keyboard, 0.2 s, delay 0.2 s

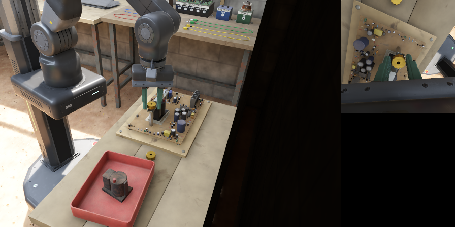R -31 431 623, 0 100 0, -99 0 -10, 30. Camera 1375, 3 59 80, 100 -6 0

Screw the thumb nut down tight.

> q8
